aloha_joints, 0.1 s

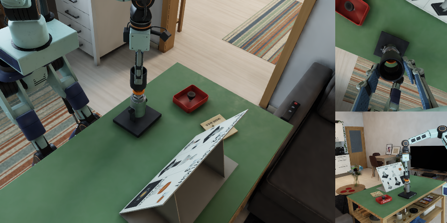R joints 39 45 78 102 -46 73 -169, 486 107 1004, 0 -1 -100, 63 -77 0, 57. Torso joints 340. Base. Camera 1016 -513 1670, -37 58 -72, 79 61 9
[0.689, 0.779, 1.353, 1.783, -0.803, 1.275, -2.947, 0.41, 0.340, 0.000, 0.000, 0.000]

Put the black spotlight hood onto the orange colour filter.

[0.686, 0.781, 1.348, 1.786, -0.807, 1.270, -2.944, 0.34, 0.340, 0.000, 0.000, 0.000]
